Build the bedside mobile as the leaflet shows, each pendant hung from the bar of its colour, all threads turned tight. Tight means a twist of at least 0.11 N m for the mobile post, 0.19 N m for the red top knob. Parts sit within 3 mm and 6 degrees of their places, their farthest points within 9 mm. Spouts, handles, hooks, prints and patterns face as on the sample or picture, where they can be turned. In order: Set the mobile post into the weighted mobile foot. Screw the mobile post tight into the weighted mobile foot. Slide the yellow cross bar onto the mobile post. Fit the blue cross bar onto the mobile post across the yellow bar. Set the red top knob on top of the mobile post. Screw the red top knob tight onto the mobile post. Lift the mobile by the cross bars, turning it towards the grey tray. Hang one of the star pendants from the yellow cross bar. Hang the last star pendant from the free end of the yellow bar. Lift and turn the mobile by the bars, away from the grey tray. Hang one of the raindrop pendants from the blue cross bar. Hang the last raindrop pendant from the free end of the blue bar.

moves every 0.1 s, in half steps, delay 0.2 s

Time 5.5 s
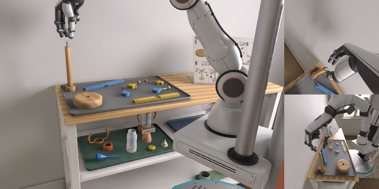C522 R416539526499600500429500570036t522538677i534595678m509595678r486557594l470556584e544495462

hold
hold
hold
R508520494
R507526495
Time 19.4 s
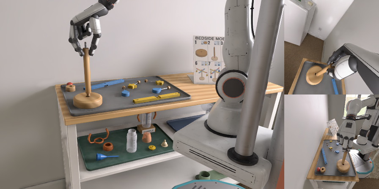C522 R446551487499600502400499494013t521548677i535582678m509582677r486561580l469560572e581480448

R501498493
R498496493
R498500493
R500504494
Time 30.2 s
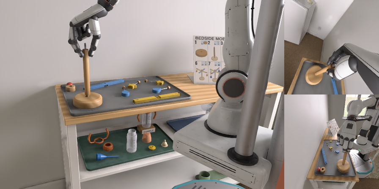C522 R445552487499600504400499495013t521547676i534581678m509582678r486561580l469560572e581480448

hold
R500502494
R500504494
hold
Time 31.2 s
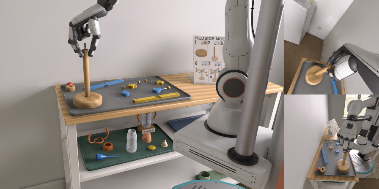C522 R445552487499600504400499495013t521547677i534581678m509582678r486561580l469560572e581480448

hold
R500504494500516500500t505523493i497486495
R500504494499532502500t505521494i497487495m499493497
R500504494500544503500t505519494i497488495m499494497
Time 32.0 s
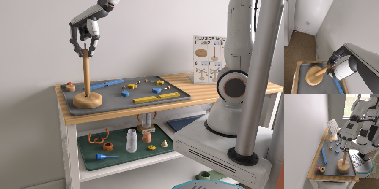C522 R445553487499600503403499525013t521547677i534581678m508582678r486561580l469560572e584480446

R501504493502562501500
R500504494500568500500
R500504494500580500500
R500504494500590500500t503516496
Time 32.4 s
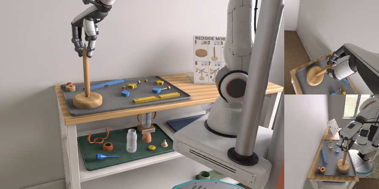C522 R445553487499600501423499564014t521547676i534581678m508582678r486561580l469560572e582480445

R500504494500592500500m500496499
R500504494500588497500
R500506494500584497500
R501506496500580497500
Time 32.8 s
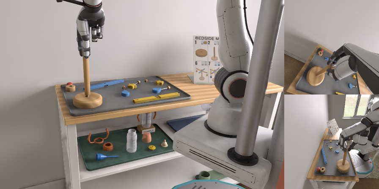C522 R445553488499600500477500597014t521547677i534581678m508582677r486561580l469560572e568482445

R502506494500576497500t502511497i498493498m500497499
R504508495497568497500t501503499i499498499m500499499
R504508495497554497500t500499500i500501500m500501500
R504508495500532497500t500499500m500501500
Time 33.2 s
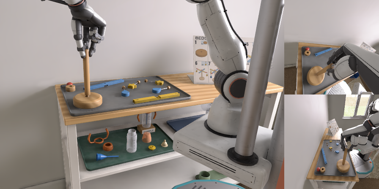C522 R445553487499600500536500593014t521547677i534581678m508582678r486561580l469560572e548490445

R505508494500506497500t500498500i500502500m500502500
R505506494498474499500t500498500i500502500m500503500
R504504495500450500500t500494500i500508500m500508500r500499502l500499502
R501498496502436501500t501496500i500510499m500508500r500499505l501498505
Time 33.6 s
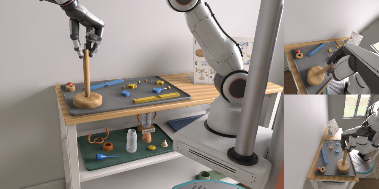C522 R445553487501600499556501583019t521544677i534584678m508584678r486561580l469560572e541494446

R501498496500428503500t501498500i499507500m500505500r500498505l501497508
R501498496500422503500i499502500r500498509l501499504
R501498496500416503500t500501500l501497505
R502496494500412503500i500499500r500499507l501498504
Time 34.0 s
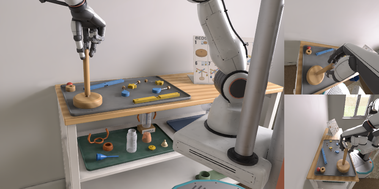C522 R445554488501600499509501600031t521540677i534593678m508592678r486559585l469557578e558486445

R504496495499410504500r500500503
R504496495499410504500r500500502l501500502
R503496497500420506500l500501502
R503496497500434506500
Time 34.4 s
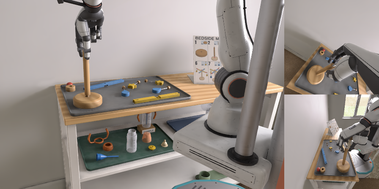C522 R445554487502600499453502588030t521541677i533592678m508592678r486557593l470555583e573481446

R503498497499440504500
R501498496500444503500l501500500
R501498496500446503500
R501498496500448503500
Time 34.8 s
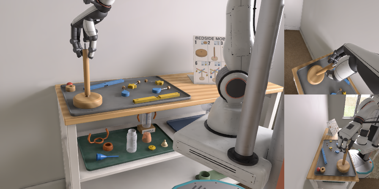C522 R445554487502600499414502551030t521541677i534592678m508592678r486557594l469556585e582480446

R503498497497450503500
R503500497499448502500
R500500497499446502500
R501498496497442500500
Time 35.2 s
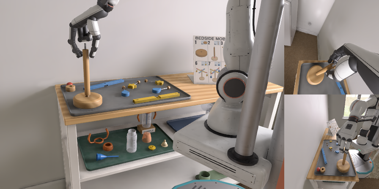C522 R445553488501600500400501508030t521541677i534592678m508592678r486557594l470556584e581480448

R501500496497436500500
R501500496499430502500
R501500496497426500500
R501500496498422499500t500503500i500497500m501498500
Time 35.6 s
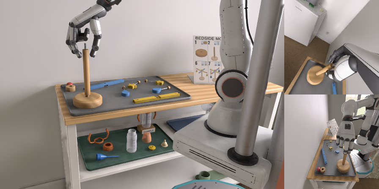C522 R445553487500600500405500469030t521541677i534592678m508592678r486557594l470556584e574481452

R501502496498420499500t500506500i500495500m501495500
R502502494497420497500i500495500
R504502495498426496500t500505500i500494500m500495500
R505506494498436496500t500500499i500494500m500495500
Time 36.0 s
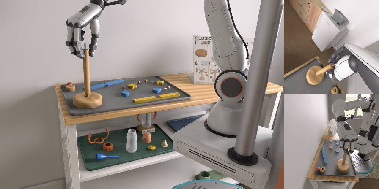C522 R445553487498600500444499417023t521545677i534588678m509589678r486557594l470556584e555489463

R509512489497456495500t500499500i500499500m500495500
R512520486496480492500m500495500
R512518489496506492500m500495500
R508512494498532496500t500504499i499495499m499499499
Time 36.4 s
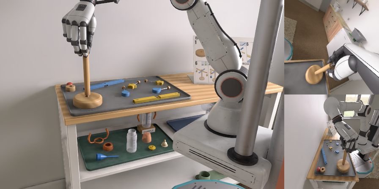C522 R444551488497600500479500402018t522546677i534587679m509583678r486557594l470556584e546495468

R507508495500556497500t501511497i499492498m499498498r500501497l500500497
R504502495500572500500t502516495i499491497m499495497r500500496l501500496
R503500497502580501500m500493497r500500496
R503500497502580501500t503515496r500500496l501501496
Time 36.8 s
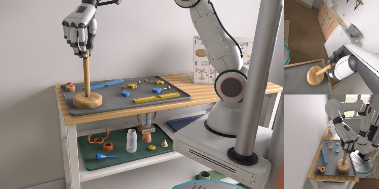C522 R445553487500600499459499409016t520546677i533583678m509582677r486557593l470556584e551492465

R504500495502580504500r500500496
R504500495502576504500r500501496l501501497
R502500494503570503500i498492498r500501496l500501497
R502500494502566501500
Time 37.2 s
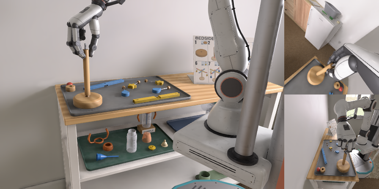C522 R445553488501600499411500454014t521547676i534583678m509582677r486557587l470557578e571482454

R502500494502562501500r499501496l500501497
R501500496504558501500
R501500493504556501500r500501497l500501497
R501500493503554500500
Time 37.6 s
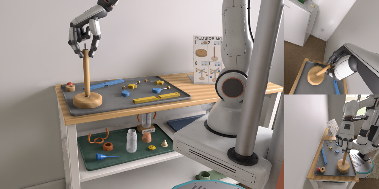C522 R445553488500600498400500495014t521547676i534583678m509582677r486558583l470558575e579480449

R501500493503552500500r500502498l500501499
R501500493503552500500
R501502493501556498500
R501502493501562498500
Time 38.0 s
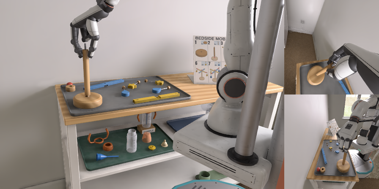C522 R445553488500600498407501536014t521547676i534583678m509582677r486559580l469559572e583480446

R500502494503570497500
R500502494503578497500
R501502493503584497500
R500502494503586497500
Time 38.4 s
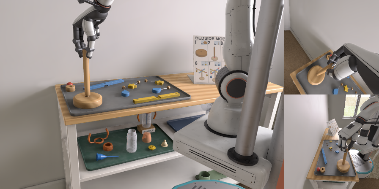C522 R445554488500600498432501574014t521547676i534583678m509581677r486560579l469560572e580480446

R500502494503588497500t501510497i499494498m500496499
R500502494503578497500t500503499i500499499m500499499
R500502494500560497500t501500500i500501500m500501500
R500502494500532497500t501499500i500502500m500502500
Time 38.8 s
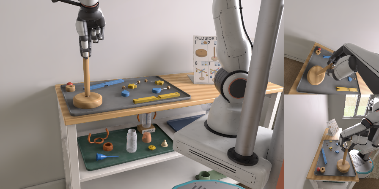C522 R445554488499600499490501600015t521546677i534582678m509581677r486560579l469560572e564484445

R500502494500510497500t501498500i500502500m500502500
Rt501498500i500503500m500502500
Rt500495500i500508500m500507500r500499502l500499502
Rt500497500m500509500r500499505l501498505
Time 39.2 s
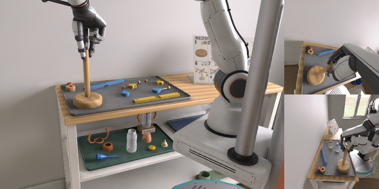C522 R445554487500600499518501598019t521544677i534585678m509584677r486560579l469560572e554487445

Rt500499500i500504500r500499505l502496506
R504500495500492500500m500502501r500498509l501498507
R503500497500470500500
R503500497502446501500r499501505l500500504
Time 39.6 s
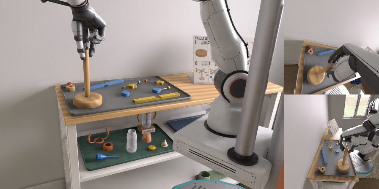C522 R445554487500600499518501598031t521540677i534592678m509593677r486559584l470557577e553488445

R503500497502426501500r500500503
R502498494500418503500r500500503l500500502
R502498494500414503500r500499502l501500502
R504498495500414503500
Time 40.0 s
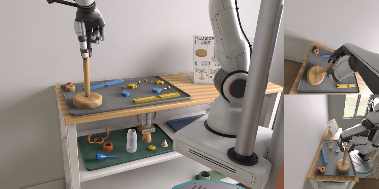C522 R445554488502600499474501596030t521541677i534592678m509592678r486558592l469556583e569482445

R504498495499420504500
R504498495499432504500
R503498497499440504500
R501498496499444504500
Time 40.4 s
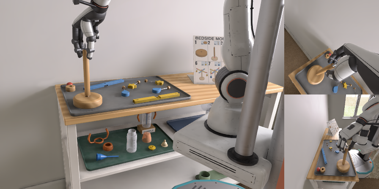C522 R445554488502600499423502563030t521541677i534592678m509592678r486557594l470556584e581480446

R501498496500448503500
R501498496499448502500
R501500496499446502500
R503500497499444502500
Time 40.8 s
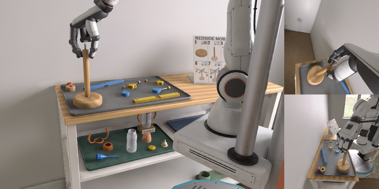C522 R445554488501600500405501531030t521541677i534592678m509592678r486557594l470556584e583480446

R503500497499444502500
R501500496497440500500
R501500496497436500500
R501500496497432500500
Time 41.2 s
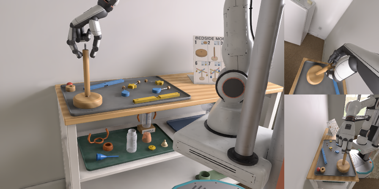C522 R445553488500600501401500490030t521541677i534592678m509592678r486557594l470556584e579480449

R501500496497426500500
R501502496498424499500t500504500i500497500m500496500
R502502494497422497500t500505500i500495500m500494500
R504504493497422497500t500505500i500495500m500494500
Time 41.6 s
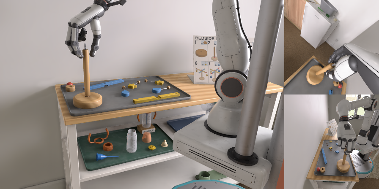C522 R445553488499600501419499441030t521541677i534592678m509592678r486557594l470556584e567484456

R502504494497428497500t500505500i500495500m500494500
R505508491498438496500t500504500i500495500m500494500
R509514489498458493500t500501500i500499500m500500499
R510520488496482492500t500505498i499495498m500498498r500500499l500500499
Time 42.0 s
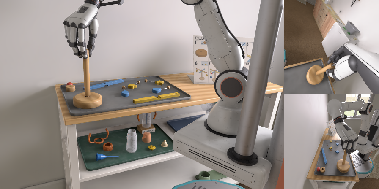C522 R445552488498600500463499407018t521546677i534587678m509585679r486557594l470556584e551492466

R509516489496510492500t501511496i498493497m500496497r500500496l500500496
R508510491497536495500t501515495i498491497m500493497l501500496
R508508494498556499500t502513497i499493498m500495499r500500496l501501496
R504506495500572500500t505514496i499493498m500495498r500500496l501501496
